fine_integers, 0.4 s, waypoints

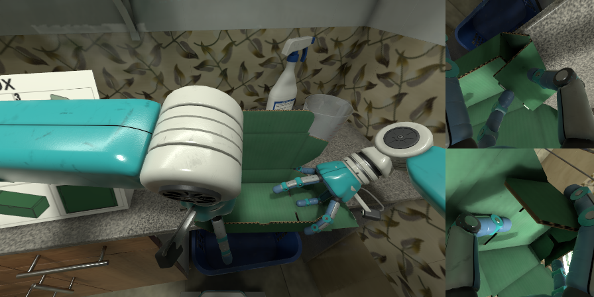R 345 -167 26, -10 70 -71, -3 71 70, 81, tips 0 -22 120, 67 0 122, 0 73 123, -71 0 121. L 311 21 89, 30 1 -95, -28 96 -8, 26, tips 0 21 123, 95 0 110, 0 -19 123, -95 0 110. Base. Head 0 45. Camera 156 1 383, 71 0 -71, 0 -100 0
34535,-16690,2551,983,-28325,-11615,8090,0,-2169,11950,6697,0,12223,0,7261,12312,-7069,0,12131,31052,2123,8923,-4256,28038,-522,2617,0,2072,12321,9503,0,10965,0,-1885,12279,-9481,0,10971,0,0,0,10,7843

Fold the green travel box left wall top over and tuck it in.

34433,-16774,1923,987,-28162,-11707,9794,0,-3864,12394,5909,0,12402,0,7281,12305,-6013,0,12396,31153,2067,8844,-4224,28040,-473,1701,0,969,12320,9110,0,11259,0,-1161,12384,-9663,0,10819,-11,2,-2,-33,7836
